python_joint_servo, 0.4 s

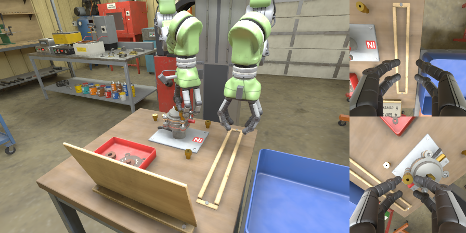R joints -35 -13 72 48 129 135 -62, 432 50 957, 0 0 -100, -69 -72 0, 24, tips 18 -20 147, 18 20 146, -18 20 146, -18 -20 146. L joints 4 -19 56 78 116 152 23, 449 222 946, 0 0 -100, 0 100 0, 32, tips 18 24 147, 18 -24 146, -18 -23 146, -18 24 147. Torso joints 788. Base. Camera 973 296 1251, -77 -42 -47, -45 89 -5
right.servo_j([-0.615, -0.230, 1.261, 0.833, 2.254, 2.363, -1.077])
right.gripper.move(0.024)
right.move_thumb(0.018, -0.020, 0.147)
right.move_index(0.018, 0.020, 0.146)
right.move_middle(-0.018, 0.020, 0.146)
right.move_ring(-0.018, -0.020, 0.146)
left.servo_j([0.067, -0.334, 0.983, 1.353, 2.033, 2.659, 0.397])
left.gripper.move(0.032)
left.move_thumb(0.018, 0.024, 0.147)
left.move_index(0.018, -0.024, 0.146)
left.move_middle(-0.018, -0.023, 0.146)
left.move_ring(-0.018, 0.024, 0.147)
torso.move(0.788)
base.move(0.000, 0.000, 0.000)

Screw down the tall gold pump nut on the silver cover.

right.servo_j([-0.607, -0.285, 1.339, 0.789, 2.282, 2.328, -1.472])
right.gripper.move(0.025)
right.move_thumb(0.018, -0.021, 0.147)
right.move_index(0.018, 0.021, 0.146)
right.move_middle(-0.018, 0.019, 0.146)
left.servo_j([0.067, -0.333, 0.983, 1.353, 2.033, 2.658, 0.397])
left.move_thumb(0.018, 0.025, 0.147)
left.move_middle(-0.018, -0.024, 0.146)
left.move_ring(-0.018, 0.025, 0.146)
